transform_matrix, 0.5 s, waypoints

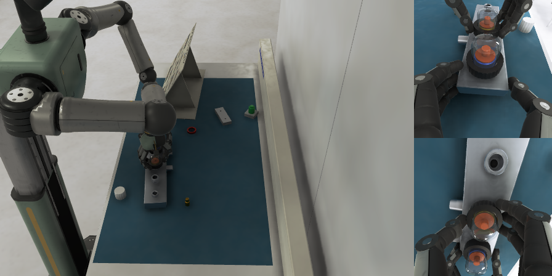R 343 56 963, 0 -1 -100, -94 -34 1, 52, tips 0 -33 145, 23 28 146, 0 36 147, -23 29 146. L 329 172 935, 11 -86 -50, -99 -12 -1, 76, tips 0 48 145, 23 -38 147, 0 -46 147, -23 -46 147. Base. Camera 583 -1103 2095, -3 75 -66, 100 2 -1
right matrix: 0.338 -0.941 -0.005 0.343 -0.941 -0.337 -0.006 0.056 0.004 0.007 -1.000 0.963; gripper: 0.052; thumb: 0.000 -0.033 0.145; index: 0.023 0.028 0.146; middle: 0.000 0.036 0.147; ring: -0.023 0.029 0.146
left matrix: 0.054 -0.993 0.107 0.329 -0.502 -0.119 -0.857 0.172 0.863 -0.007 -0.505 0.935; gripper: 0.076; thumb: 0.000 0.048 0.145; index: 0.023 -0.038 0.147; middle: 0.000 -0.046 0.147; ring: -0.023 -0.046 0.147
base: 0.000 0.000 0.000

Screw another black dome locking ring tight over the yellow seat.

right matrix: -0.687 -0.726 -0.002 0.343 -0.726 0.687 -0.002 0.058 0.003 0.000 -1.000 0.964; gripper: 0.037; thumb: 0.000 -0.023 0.142; index: 0.023 0.026 0.145; middle: 0.000 0.025 0.146; ring: -0.023 0.026 0.146
left matrix: 0.055 -0.993 0.107 0.328 -0.502 -0.120 -0.856 0.171 0.863 -0.006 -0.505 0.935; gripper: 0.061; thumb: 0.000 0.044 0.145; middle: 0.000 -0.039 0.147; ring: -0.023 -0.039 0.146
base: 0.001 0.000 0.000
